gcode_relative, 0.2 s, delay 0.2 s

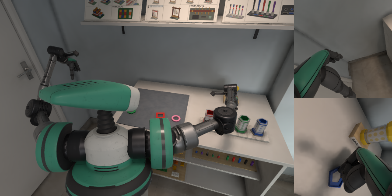R 517 -706 17, -38 -17 -91, 88 -37 -30, 0, tips 21 44 80, 18 46 124, 6 43 74, -10 40 66, -22 39 60. L 669 328 287, 0 0 -100, -100 0 0, 96, tips 15 12 123, 21 -106 124, 4 -106 125, -13 -107 122, -28 -104 102. Base. Camera -325 -173 784, 81 2 -59, -1 -100 -5

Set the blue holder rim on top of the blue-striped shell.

T1 G91 G1 X13.5 Y18.4 Z-0.5 A-0.8 B-3.6 C2.6 S0.0
